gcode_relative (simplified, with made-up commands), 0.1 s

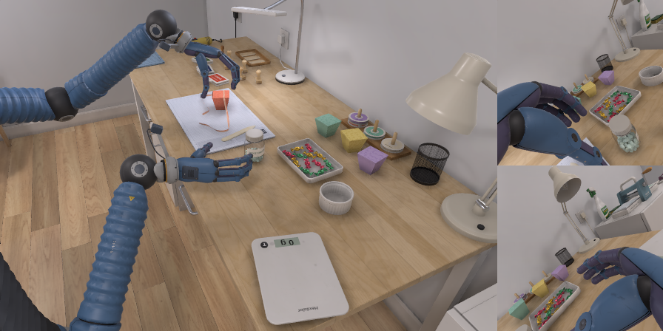R 835 -15 137, 85 49 -20, 51 -86 4, 115, tips 15 -24 140, 23 106 142, 6 107 142, -11 108 137. L 890 193 218, 13 -36 -92, -94 26 -24, 77, tips 15 5 142, 23 -88 142, 6 -88 142, -10 -89 137. Camera 556 -746 680, 34 73 -60, 91 -42 0

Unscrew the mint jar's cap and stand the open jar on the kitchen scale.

T1 G91 G1 X9.0 Y14.1 Z-11.1 A0.7 B0.5 C-0.4 S115.2
T2 G91 G1 X7.3 Y-8.1 Z-2.5 A3.1 B0.6 C-2.4 S77.4
